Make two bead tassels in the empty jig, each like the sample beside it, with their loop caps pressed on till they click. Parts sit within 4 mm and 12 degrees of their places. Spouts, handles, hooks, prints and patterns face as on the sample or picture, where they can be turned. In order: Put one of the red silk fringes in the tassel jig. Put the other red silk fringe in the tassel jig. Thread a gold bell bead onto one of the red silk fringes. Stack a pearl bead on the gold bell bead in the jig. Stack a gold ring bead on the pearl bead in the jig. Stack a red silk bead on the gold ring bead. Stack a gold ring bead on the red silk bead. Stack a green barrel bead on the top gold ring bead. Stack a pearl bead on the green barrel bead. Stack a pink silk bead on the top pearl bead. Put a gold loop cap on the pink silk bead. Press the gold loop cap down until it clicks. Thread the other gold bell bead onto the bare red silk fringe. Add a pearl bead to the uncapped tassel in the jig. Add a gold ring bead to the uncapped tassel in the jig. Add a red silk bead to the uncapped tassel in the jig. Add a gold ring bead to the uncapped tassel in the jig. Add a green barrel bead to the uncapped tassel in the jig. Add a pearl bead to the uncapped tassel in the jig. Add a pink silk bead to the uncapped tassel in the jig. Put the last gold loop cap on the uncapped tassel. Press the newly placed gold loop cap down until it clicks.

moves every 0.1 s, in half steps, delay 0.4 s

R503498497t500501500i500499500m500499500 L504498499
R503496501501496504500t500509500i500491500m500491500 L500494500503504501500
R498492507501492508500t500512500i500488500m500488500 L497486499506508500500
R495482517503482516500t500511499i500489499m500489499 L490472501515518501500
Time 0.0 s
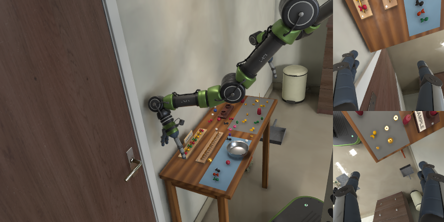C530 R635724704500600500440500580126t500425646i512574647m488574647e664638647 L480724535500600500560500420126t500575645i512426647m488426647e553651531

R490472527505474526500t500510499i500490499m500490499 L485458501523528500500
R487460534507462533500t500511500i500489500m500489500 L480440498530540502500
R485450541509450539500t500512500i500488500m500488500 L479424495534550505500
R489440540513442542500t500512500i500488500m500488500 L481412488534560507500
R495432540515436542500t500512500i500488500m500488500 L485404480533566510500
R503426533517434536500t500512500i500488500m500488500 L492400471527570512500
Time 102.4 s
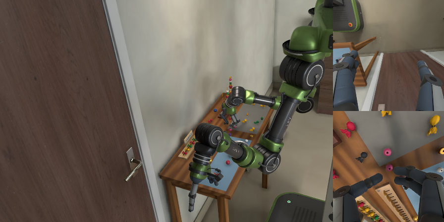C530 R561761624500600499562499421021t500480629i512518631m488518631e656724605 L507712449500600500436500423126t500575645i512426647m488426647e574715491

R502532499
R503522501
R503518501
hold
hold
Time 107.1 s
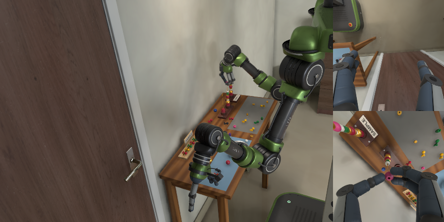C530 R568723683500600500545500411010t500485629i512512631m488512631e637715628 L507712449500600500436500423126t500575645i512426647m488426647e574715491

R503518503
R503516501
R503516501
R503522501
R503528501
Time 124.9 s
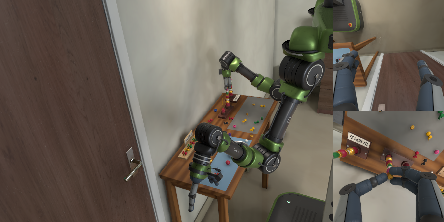C530 R569730684501600500500500400004t500489629i512510630m488510630e634714627 L507712449500600500436500423126t500575645i512426647m488426647e574715491

R502502499
R502504499
R504506501t500501500
hold
Rt500499500i500501500m500501500
Rt500498500i500502500m500503500
Rt500496500i500504500m500504500
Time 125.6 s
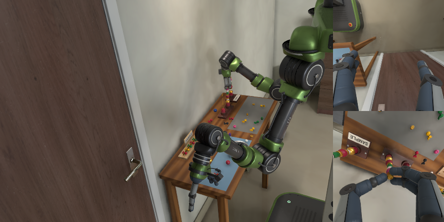C530 R568730684501600500500500400004t500489629i512510630m488510630e634714627 L507712449500600500436500423126t500575645i512426647m488426647e574715491

Rt500495500i500505500m500505500
Rt500491500i500509500m500508500
Rm500507500
hold
Rt500498500
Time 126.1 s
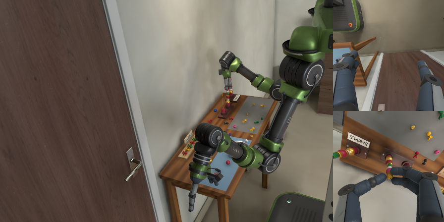C530 R569731684501600500500500400010t500486629i512513630m488513631e635715627 L507712449500600500436500423126t500575645i512426647m488426647e574715491

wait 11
R502486499 L506504517t500491500i500509500m500509500
R503472501t500501500 L509512539t500488500i500512500m500512500
R504454501i500499500m500499500 L514524571t500489500i500511500m500511500
R510444505 L519534597500502500500t500489500i500511500m500511500
R533448510 L523542619t500489500i500511500m500511500
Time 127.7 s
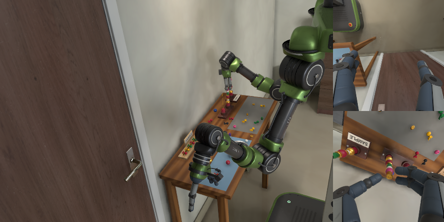C530 R569731684501600500500500400026t500478629i512521631m488521631e635715627 L507712449500600500436500423126t500575645i512426647m488426647e574715491

R560456519 L525548631t500489500i500511500m500511500
R595468530500502500500 L525550638500502500500t500489500i500511500m500511500
R622474540 L527552639t500489497i500511496m500511496
R640480544500504500500 L528552641t500489493i500511492m500511492
R647482546 L528552641500502500500t500488486i500513485m500513485
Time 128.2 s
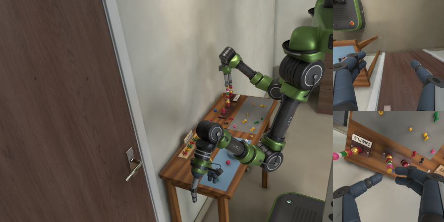C530 R570724684500600500500500400024t500479629i512520631m488520631e632713629 L509717462500600500436500424096t500557646i512444647m488444647e580719498

R652484546 L525554639t500488486i500512487m500512487
R652484546500502500500 L525554639t500489491i500511492m500511492
R653482548 L523556638502502499500t500493498i500504499m500504499
R652484546500504500500 L525554638t500495497i500503498m500503498
R649484545 L525554638502502499500t500496499i500504499m500504499
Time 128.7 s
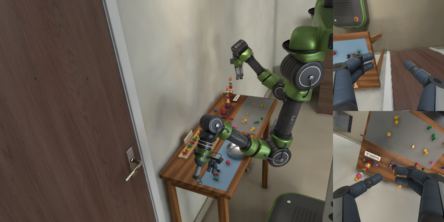C530 R591718692500600500498500400024t500479629i512520630m488520631e642717631 L513727488500600500435499424058t500539639i512463639m488463639e593723509

R642486542 L525554639t500492497i500506498m500506498
R619488537 L525556639502502499500t500486493i500510496m500510496
R593490529 L525556639t500498500i500502500m500502500
R559494517 L525558638t500505503i500498502m500498502
L524558636500502500500t500507504
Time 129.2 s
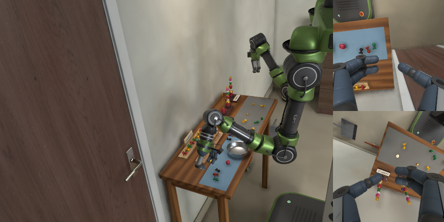C530 R619716701499600500497500400024t500479629i512520630m488520631e654719632 L517737515500600499434500425036t500527629i512474630m488474630e602725514

L522560630
L520562618
L517560591502502499500
L512554564
L508536535
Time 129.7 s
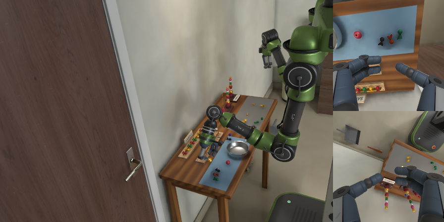C530 R636714707499600500496500400024t500479629i512520630m488520631e660720634 L521747539500600500433500425028t500523629i512478630m488478630e603725517

hold
hold
L502502499
hold
hold
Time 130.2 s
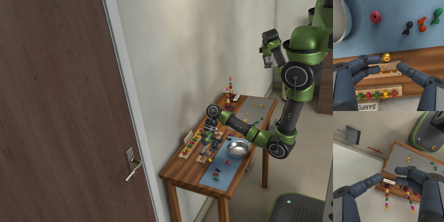C530 R637714707500600500496500400024t500479629i512520630m488520631e660720634 L524759559500600499433499426030t500524629i512477631m488477631e601724521

hold
hold
R501498496 L499500498
L497500497
hold
R501498496
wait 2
L501512497
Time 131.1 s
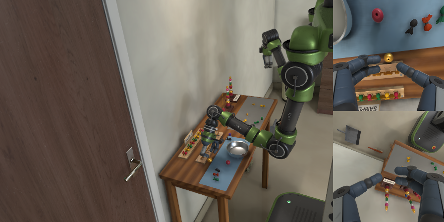C530 R637714707500600500496500400024t500479629i512520630m488520631e660720634 L524760560500600500432500426030t500524629i512477631m488477631e601724521

L503528497
L503542497
L503548497
L501540497
L501532497
L501522497501500502500
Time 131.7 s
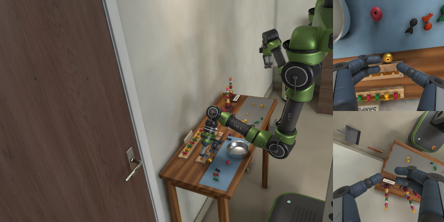C530 R637714707500600500496500400024t500479629i512520630m488520631e660720634 L524762560500600500432500426030t500524629i512477631m488477631e601724521

L501518497
hold
hold
hold
Lt500496500i500504500m500504500
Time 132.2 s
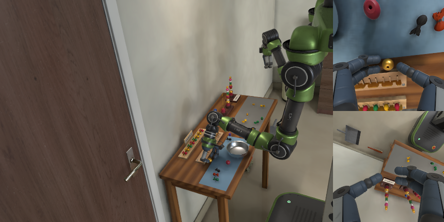C530 R637714707500600500496500400024t500479629i512520630m488520631e660720634 L524769560501600500432500426030t500524629i512477631m488477631e603725520

Li500505500m500505500
Lt500495500i500505500m500505500
Lt500496500i500505500m500505500
Lt500496501i500505500m500505500
Lt500501501i500505500m500500499
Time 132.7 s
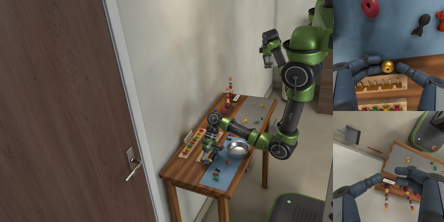C530 R637714707500600500496500400024t500479629i512520630m488520631e660720634 L524771560500600500432500426027t500523629i512478631m488478631e603725520

Lt500501500i500505500m500499499
Li500505500
Li500505500
Li500505500
Li500505500
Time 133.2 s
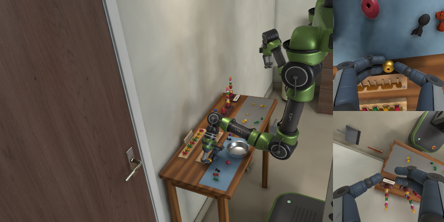C530 R637714707500600500496500400024t500479629i512520630m488520631e660720634 L524771560500600500432500426018t500519630i512486631m488482631e603725520

Li500503500
Lt500498500i500501499m500501500
Lt500498499
Lt500497499m500502500
Li500501499
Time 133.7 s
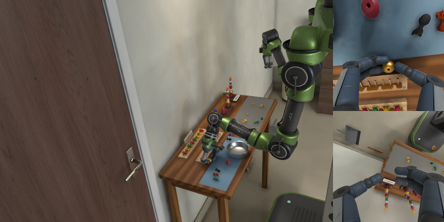C530 R637714707500600500496500400024t500479629i512520630m488520631e660720634 L524771560500600500432500426016t500520629i512492631m488481630e603725519

hold
Lm500502499
hold
hold
L500486500
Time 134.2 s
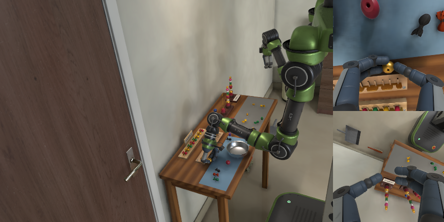C530 R637714707500600500496500400024t500479629i512520630m488520631e660720634 L524771560500600500432500426014t500518629i512493630m488481631e603725519

L501470502
L506450517500504500500
L515436537500508500500
L526428569500516500500
L538426597502522499500
L545428618502526499500
L549432629502528499500
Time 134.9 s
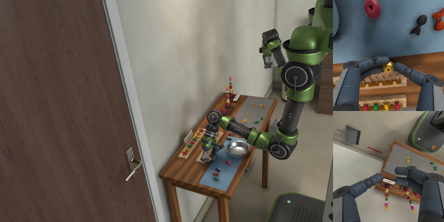C530 R637714707500600500496500400024t500479629i512520630m488520631e660720634 L524769560500600500432500426014t500518629i512493630m488482630e603725520

L549436635500530500500i500500501
L550438637500530500500
L551440639502532499500
L551440639502532499500
L553442638502532499500t500499500i500501499
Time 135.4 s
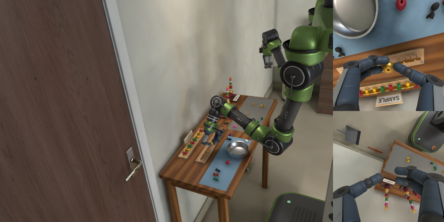C530 R637714707500600500496500400024t500479629i512520630m488520631e660720634 L530754578500600500423500436013t500518629i512493630m488482630e599723527

L552442636502532499500t500499500m500501500
L550442637502532499500t500496501i500503500m500504501
L550440637502530499500
L550440637502530499500t500496501m500504501
L551440639500530500500t500495500m500505500
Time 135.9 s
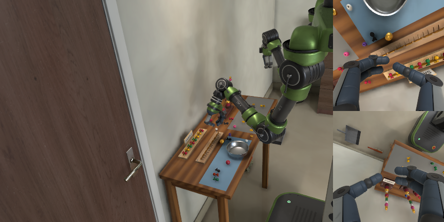C530 R637714707500600500496500400024t500479629i512520630m488520631e660720634 L539743605499600500412499453011t500517628i512493631m488483630e595718543

L547446630500530500500t500495500m500505500
L534460592t500495500m500505500
L520478550502512499500t500495500m500505500
Lt500499500m500501500
L503496501t500498499i500502499m500502499
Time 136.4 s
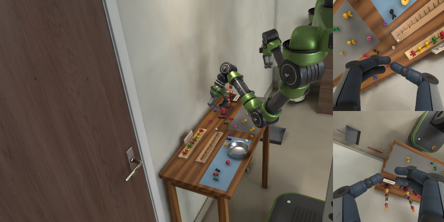C530 R637714707500600500496500400024t500479629i512520630m488520631e660720634 L548732632500600500404500472002t500511629i512496631m488488631e594709562

hold
hold
L500506481497500499500
L498516463494500500500t500502500i500497500m500498500
L495532432489498498500t500510500i500489500m500491500
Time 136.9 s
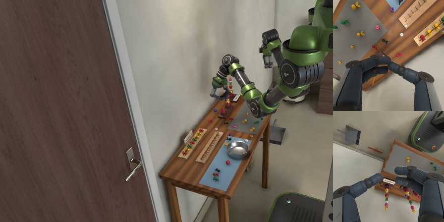C530 R637714707500600500496500400024t500479629i512520630m488520631e660720634 L553728644500600500402500481000t500507630i512496631m488493631e595703570

L493546407484496497500t500515500i500486500m500486500
L492556386482496496500t500513500i500486500m500488500
L492564374480496497500
L490568368480498497500
L492570367477496495500
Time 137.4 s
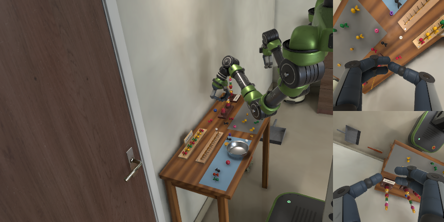C530 R637714707500600500496500400024t500479629i512520630m488520631e660720634 L552729640500600498402500481000t500509629i512493630m488491630e595705568

L491568365477496495500
L492568367475496496500
L495566370475496496500
L498564378476496493500
L499556401479494495500
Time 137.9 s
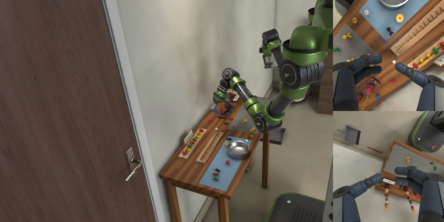C530 R637714707500600500496500400024t500479629i512520630m488520631e660720634 L551741617503599485402500479025t500522629i512480630m488480630e597714553

L500548428
L502532457491496499500
hold
hold
L501502496
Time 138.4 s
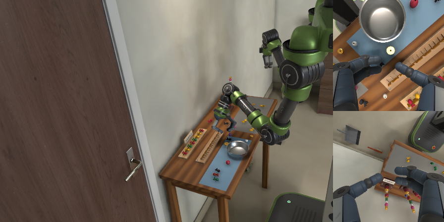C530 R637714707500600500496500400024t500479629i512520630m488520631e660720634 L550754593508595471403500476025t500522629i512479630m488480630e600721538

hold
hold
L499514498t500502500i500498500m500498500
L499530498
L501546496
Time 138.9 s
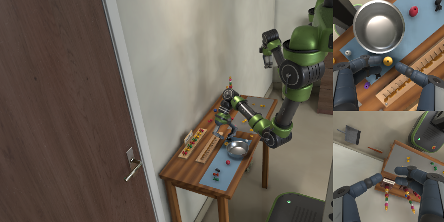C530 R637714707500600500496500400024t500479629i512520630m488520631e660720634 L550758588509594467403500474025t500522629i512479630m488480630e601722535

L501552496
L501546496
L499538498
L499528498
L499520498
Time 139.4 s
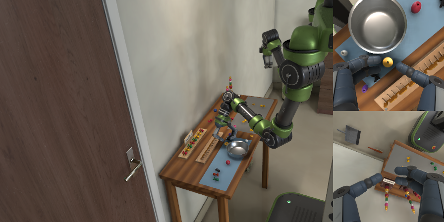C530 R637714707500600500496500400024t500479629i512520630m488520631e660720634 L550763588509594467403500474029t500524629i512478630m488478630e601722535

L501512497
hold
hold
Lt500496500i500504500m500504500
Lt500495500i500505500m500504501
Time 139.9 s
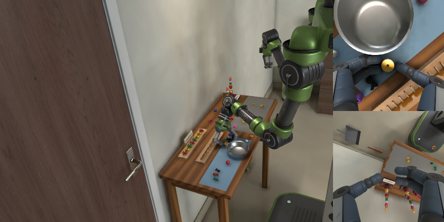C530 R637714707500600500496500400024t500479629i512520630m488520631e660720634 L550769588509594467403500474029t500524629i512477630m488478630e602722534

Lt500495500i500505500m500504501
L499500498t500495500i500505500m500504501
Lt500500501i500505500m500502500
Lt500499500i500501500m500501500
Lt500497498i500501499m500501499
Li500500499
